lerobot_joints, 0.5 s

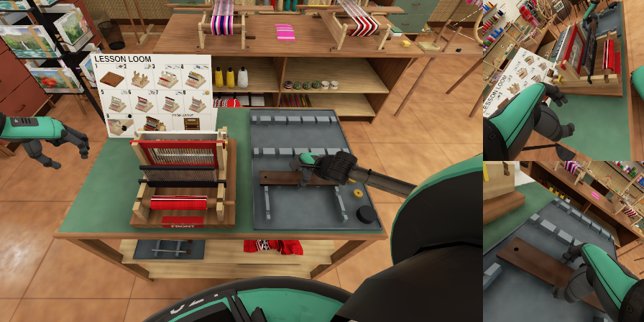R joints -17 59 -15 110 17 -44 67, 390 -349 830, 4 13 -99, 94 -35 0, 49, tips 15 13 124, 23 78 125, 6 78 125, -10 40 63, -21 40 57. L joints 50 44 -38 73 87 -79 -59, 543 256 1007, 0 0 -100, -32 95 0, 44, tips 15 -17 124, 24 -76 125, 6 -77 125, -10 -40 66, -21 -39 60. Torso joints 375. Base. Head -20 51. Camera 81 -27 1427, 58 -22 -79, -35 -94 1
{"right_j1.pos": -16.7, "right_j2.pos": 59.5, "right_j3.pos": -15.4, "right_j4.pos": 110.2, "right_j5.pos": 17.2, "right_j6.pos": -44.3, "right_j7.pos": 66.9, "right_grip.pos": 51, "right_thumb_x.pos": 15.0, "right_thumb_y.pos": 13.3, "right_thumb_z.pos": 124.2, "right_index_x.pos": 23.5, "right_index_y.pos": 77.7, "right_index_z.pos": 125.1, "right_middle_x.pos": 6.3, "right_middle_y.pos": 77.7, "right_middle_z.pos": 124.9, "right_ring_x.pos": -10.1, "right_ring_y.pos": 39.9, "right_ring_z.pos": 63.4, "right_little_x.pos": -21.4, "right_little_y.pos": 39.5, "right_little_z.pos": 56.5, "left_j1.pos": 49.6, "left_j2.pos": 43.5, "left_j3.pos": -38.0, "left_j4.pos": 72.8, "left_j5.pos": 87.5, "left_j6.pos": -79.1, "left_j7.pos": -58.9, "left_grip.pos": 46, "left_thumb_x.pos": 15.2, "left_thumb_y.pos": -17.0, "left_thumb_z.pos": 124.0, "left_index_x.pos": 23.7, "left_index_y.pos": -76.2, "left_index_z.pos": 125.1, "left_middle_x.pos": 6.0, "left_middle_y.pos": -76.8, "left_middle_z.pos": 124.8, "left_ring_x.pos": -10.0, "left_ring_y.pos": -39.9, "left_ring_z.pos": 65.7, "left_little_x.pos": -21.5, "left_little_y.pos": -39.0, "left_little_z.pos": 60.0, "t1.pos": 375.5, "forward.pos": 0.0, "left.pos": 0.0, "turn_left.pos": 0.0, "pan.pos": -20.3, "tilt.pos": 50.7}

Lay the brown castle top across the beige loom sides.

{"right_j1.pos": -22.3, "right_j2.pos": 70.3, "right_j3.pos": -5.6, "right_j4.pos": 121.5, "right_j5.pos": 25.8, "right_j6.pos": -50.7, "right_j7.pos": 70.7, "right_grip.pos": 36, "right_thumb_x.pos": 16.0, "right_thumb_y.pos": 29.2, "right_thumb_z.pos": 122.2, "right_index_x.pos": 22.5, "right_index_y.pos": 67.8, "right_index_z.pos": 124.1, "right_middle_x.pos": 6.3, "right_middle_y.pos": 68.8, "right_middle_z.pos": 122.9, "right_ring_x.pos": -10.0, "right_ring_y.pos": 40.4, "right_ring_z.pos": 58.8, "right_little_x.pos": -20.6, "right_little_y.pos": 40.5, "right_little_z.pos": 53.4, "left_j1.pos": 49.6, "left_j2.pos": 43.5, "left_j3.pos": -38.0, "left_j4.pos": 72.8, "left_j5.pos": 87.5, "left_j6.pos": -79.0, "left_j7.pos": -59.0, "left_grip.pos": 47, "left_thumb_x.pos": 15.3, "left_thumb_y.pos": -16.7, "left_thumb_z.pos": 124.0, "left_index_x.pos": 23.7, "left_index_y.pos": -76.4, "left_index_z.pos": 125.1, "left_middle_x.pos": 6.0, "left_middle_y.pos": -77.0, "left_middle_z.pos": 124.8, "left_ring_x.pos": -10.0, "left_ring_y.pos": -39.9, "left_ring_z.pos": 65.6, "left_little_x.pos": -21.3, "left_little_y.pos": -39.0, "left_little_z.pos": 60.2, "t1.pos": 375.8, "forward.pos": 0.0, "left.pos": -0.1, "turn_left.pos": 0.0, "pan.pos": -20.2, "tilt.pos": 50.7}
